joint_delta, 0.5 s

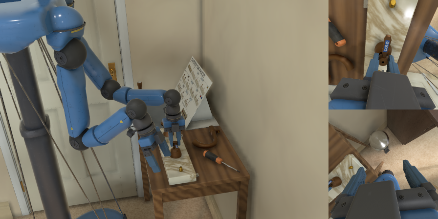R joints 40 -10 140 0 -108 0, 331 -426 219, 29 -24 -93, -64 -77 0, 94. L joints -44 31 67 2 -97 -54, 468 -168 110, 0 -5 -100, -99 15 0, 23. Torso joints 771. Base. Camera 52 -1477 1009, 24 85 -47, 95 -30 -6

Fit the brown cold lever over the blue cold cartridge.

R500500501500500500500 L491511479479495506477 B500500500
